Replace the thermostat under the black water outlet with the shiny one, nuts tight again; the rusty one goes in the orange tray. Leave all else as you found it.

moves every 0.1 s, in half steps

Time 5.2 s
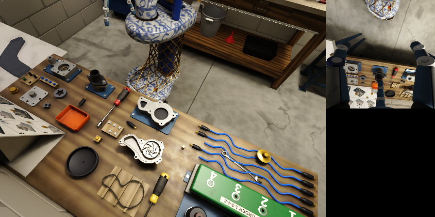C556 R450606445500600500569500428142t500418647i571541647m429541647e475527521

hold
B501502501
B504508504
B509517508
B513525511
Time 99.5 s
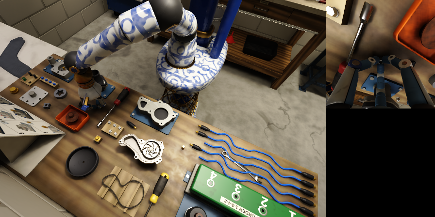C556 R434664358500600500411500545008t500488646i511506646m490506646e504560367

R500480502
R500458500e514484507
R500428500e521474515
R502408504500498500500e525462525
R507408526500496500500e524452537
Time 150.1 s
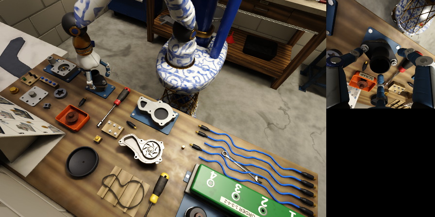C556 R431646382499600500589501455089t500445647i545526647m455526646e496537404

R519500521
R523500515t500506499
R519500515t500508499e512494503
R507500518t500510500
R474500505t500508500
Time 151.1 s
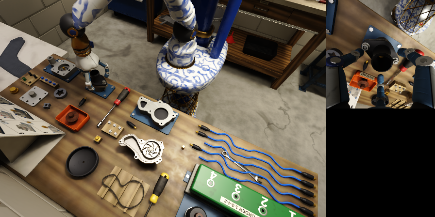C556 R431646381500600500589500454087t500449646i545526647m455526646e496538402

R511500525t500499500
R511500525
R517500521
R521500513t500506501
R519500515t500508501
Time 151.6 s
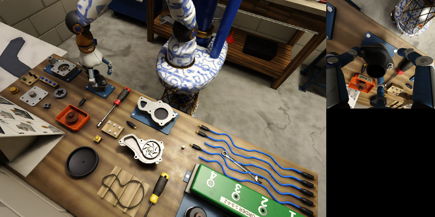C556 R433646385499600500589500455092t500441646i545526647m455526646e498536405

R507500520t500510501
R474500505t500509500
R449500484t500502500
R470500465t500498499
R508500456
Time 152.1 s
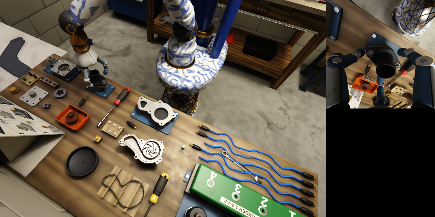C556 R428646384500600500589500454086t500450647i545526647m455526646e494539403

R523500481t500498500
R518500511
R511500525
R511500525
R517500521
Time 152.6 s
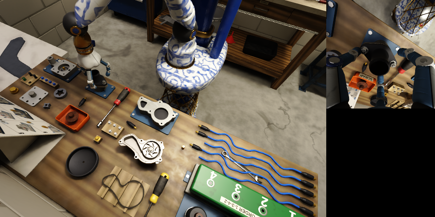C556 R432646384499600500589500455092t500442647i545526647m455526646e497537404

R521500513t500507500
R519500515t500508500
R507498518t500510500
R474498505t500509499
R447500484t500501500
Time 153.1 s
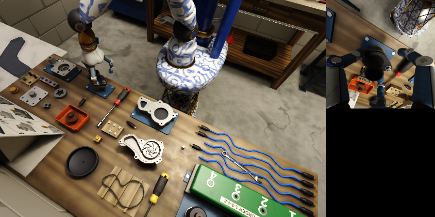C556 R433646387500600500589500454086t500451646i545526647m455526646e497536405

R470502463t500498500e481520471
R508500456t500496500e507506476
R523498481
R515500513t500499500
R511500525
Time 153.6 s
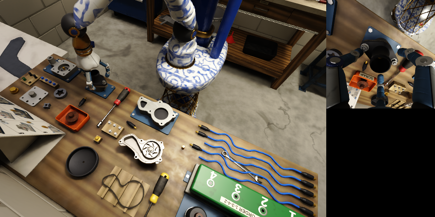C556 R431646382499600500589500455088t500447646i545526647m455526646e496538402

R513500523
R519500519
R521500513t500507500
R517500515t500509500
R507500518t500511500
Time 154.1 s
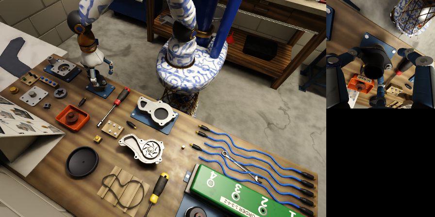C556 R434646386499600500589500454092t500441646i545526647m455526646e499536405

R474500507t500510500
R446500490t500502500
R457502486t500498500
Rt500496500
hold
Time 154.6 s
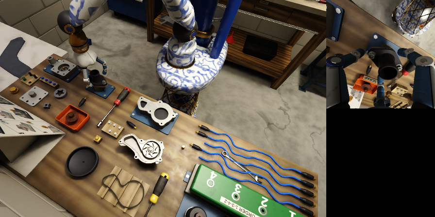C556 R427646386500600500589500454087t500449646i545526647m455526646e493539403

R500498500
R500498496
R513498477
R524500461
R523500481
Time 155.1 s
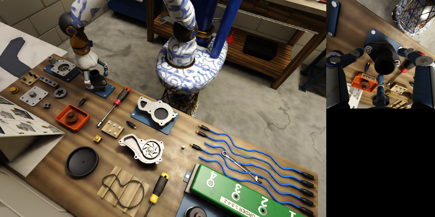C556 R430646381500600500589500454088t500448646i545526647m455526646e495539402

R516500511
R511500525
R513500523
R519500519
R521500513t500507501
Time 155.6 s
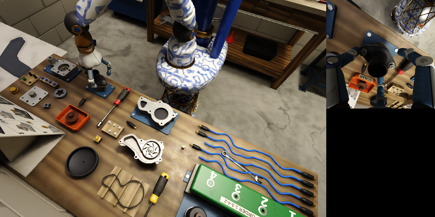C556 R433646385499600500589501455092t500441646i545526647m455526646e497537404

R517500515t500509501
R505500518t500511501
R474500505t500509500
R449500486t500501500
R470500465t500498499
